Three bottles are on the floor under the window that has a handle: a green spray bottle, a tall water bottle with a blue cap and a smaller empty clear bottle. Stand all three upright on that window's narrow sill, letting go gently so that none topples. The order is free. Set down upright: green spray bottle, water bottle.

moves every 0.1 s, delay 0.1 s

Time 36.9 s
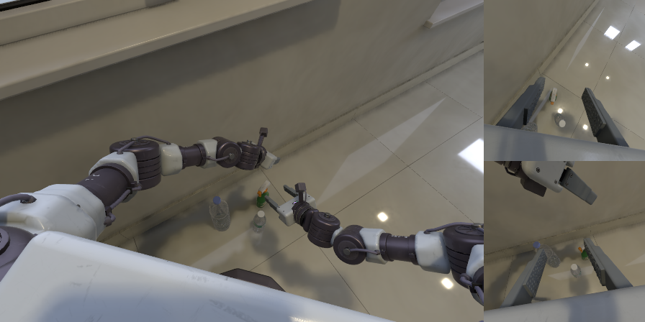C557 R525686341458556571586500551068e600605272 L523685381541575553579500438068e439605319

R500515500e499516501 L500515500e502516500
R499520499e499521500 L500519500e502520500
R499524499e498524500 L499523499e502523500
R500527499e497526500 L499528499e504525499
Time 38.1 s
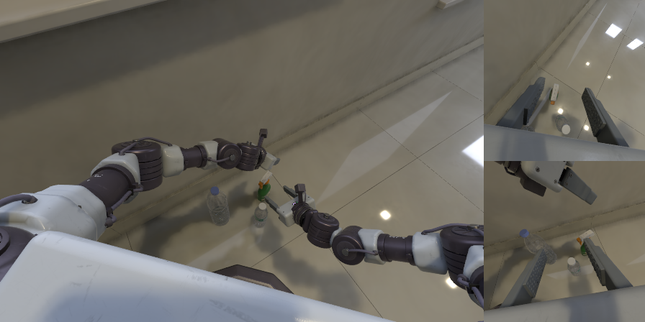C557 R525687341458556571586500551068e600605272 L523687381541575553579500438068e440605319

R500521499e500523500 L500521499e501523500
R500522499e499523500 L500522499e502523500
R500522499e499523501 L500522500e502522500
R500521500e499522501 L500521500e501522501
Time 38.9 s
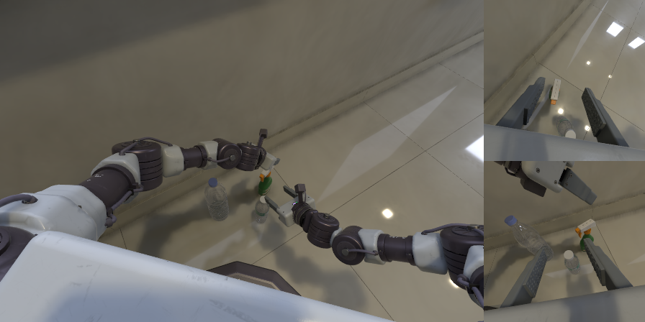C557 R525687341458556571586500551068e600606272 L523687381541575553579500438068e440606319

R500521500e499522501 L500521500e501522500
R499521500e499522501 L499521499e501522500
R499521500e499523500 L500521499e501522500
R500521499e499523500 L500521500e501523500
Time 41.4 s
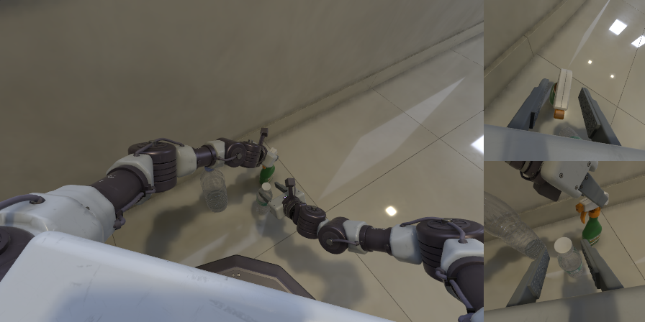C557 R518692349458556571586500551055e591610277 L525693387541575553579500439050e450607318

R494507509 L506510508
R496504506500500500475 L504507505500500500471
R498502504 L502503503
R499501502 L501501501
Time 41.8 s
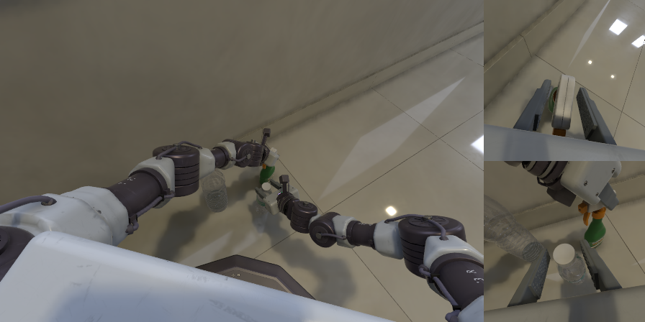C557 R516696353458556571586500551055e585612279 L527698391541575553579500439047e462607317

L500500500
hold
hold
hold
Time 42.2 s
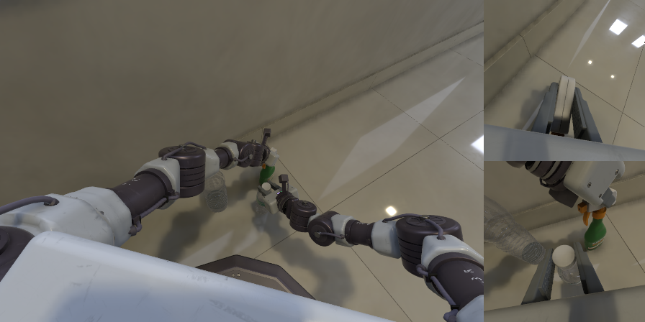C557 R515696354458556571586500551032e584612279 L528699391541575553579500439024e464607316

L499499499500500500493
L499499499500500500504
hold
hold
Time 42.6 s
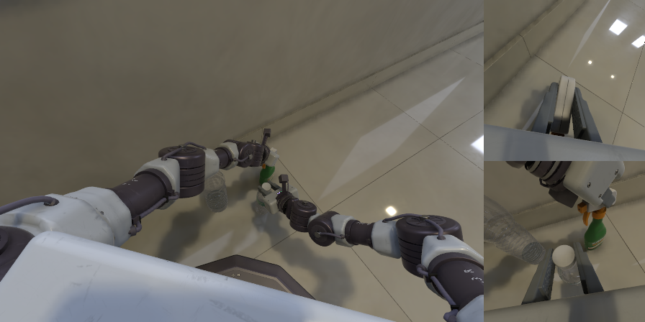C557 R515696354458556571586500551032e584612279 L528699391541575553579500439024e464607316

R500494500 L499493499
R500487500 L499486499
R502477501 L499474500
R503469501 L499464500
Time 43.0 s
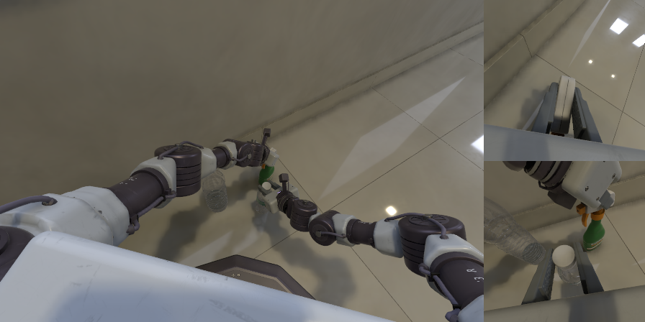C557 R515694354458556571586500551032e586611279 L527697391540575552579500439024e461607317

R508461504 L496454499
R510455505e526472508 L495446499501501499500
R514451507e528468508 L494442499
R515451507500499500500e527466506 L493442498501502499500
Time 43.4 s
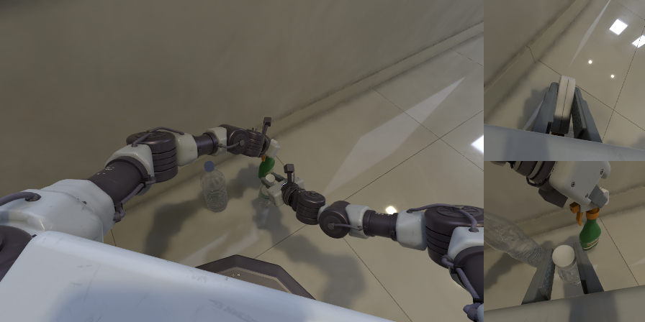C557 R518680355458556571586500551032e595602281 L526681390540575552579500439024e447601323

R518451509e527465504 L493441498
R519451510500498500500 L492440498501502498500
R520452511 L493440497
R521450512 L493439497501502499500
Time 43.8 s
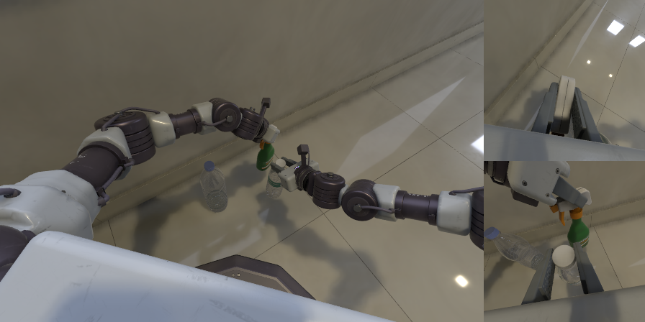C557 R524663358457556571586500551032e606588283 L523662389541575551578500437024e436593328

R522451513501499500500 L494440497
R523452514 L494440497501502499500
R524452515500498500500 L495440497501502499500
R524452516e513460499 L496440497501502499500
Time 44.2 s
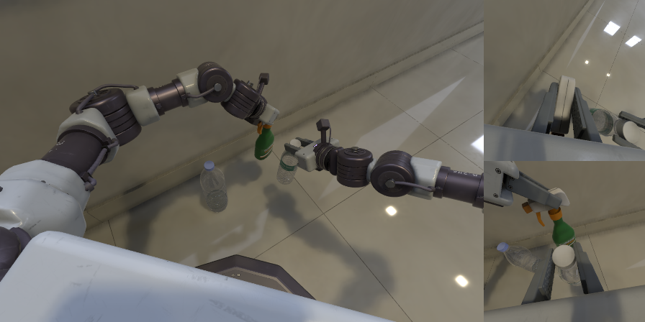C557 R533643363456555571585500553032e614574282 L520640388542575550577500436024e430582332

R525451518 L498440496501502499500
R524451519500499500500 L499440496
R523453520 L503443495501502500500
R523454521 L506445496e506458510
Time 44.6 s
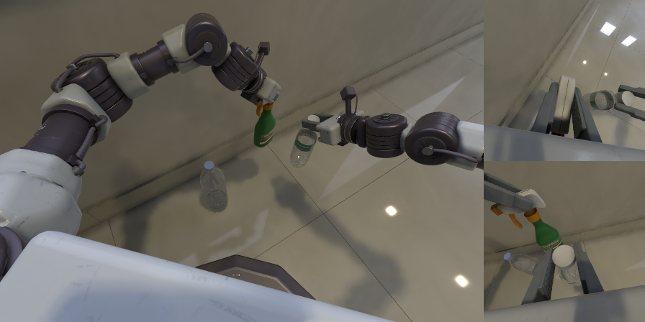C557 R544622371455556570584500554032e619559280 L519615386544575549575500433024e429570336

R520457522500499500500 L509450495e508452508
R517462521 L510456496500501499500e507453505
R512469519 L512465496e509460503
R509476516500500499500 L512473497e509467501
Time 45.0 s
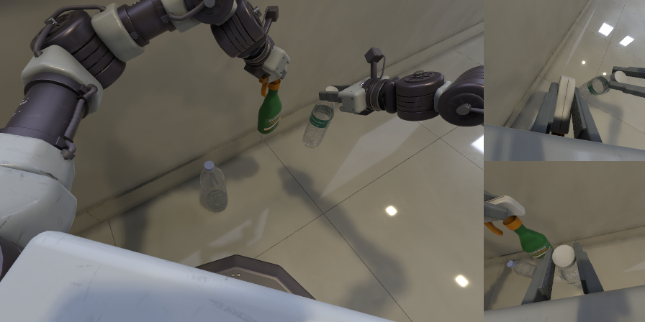C557 R552605380454555569583500555032e620549280 L522596385545575549573500432024e432552339

R506482513 L511480497501500500500e509476500
R504486509 L508485498e508484500
R502493504 L504492498e505493500
L502495499e503496500
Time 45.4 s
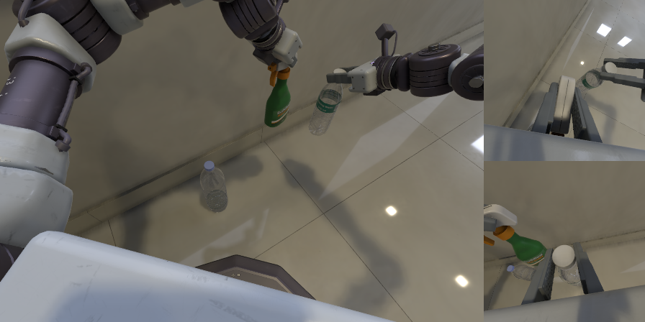C557 R555598385454556569583500556032e619545282 L526588384545575548573500432024e435541339

hold
hold
hold
R499498499 L499496499
R499495499e498497502 L499493499e500497500
